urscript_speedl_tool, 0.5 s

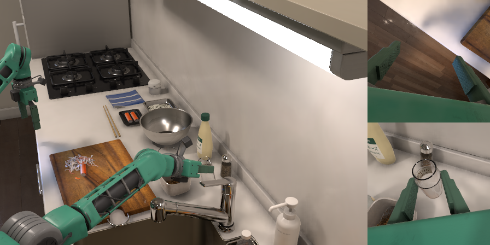R 68 762 1086, 68 46 57, 72 -26 -64, 43. L -564 723 1338, 0 100 0, 65 0 -76, 104. Base. Camera 846, 0 48 88, 100 0 0

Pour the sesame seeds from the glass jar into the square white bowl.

speedl(in_tool([-0.032, -0.001, 0.062, 0.01, -0.08, 0.46]), a=5) # right
rq_move(175) # right
speedl(in_tool([0.000, 0.000, 0.000, 0.00, 0.00, 0.00]), a=5) # left
rq_move(0) # left
set_base([0.000, 0.000, 0.000])
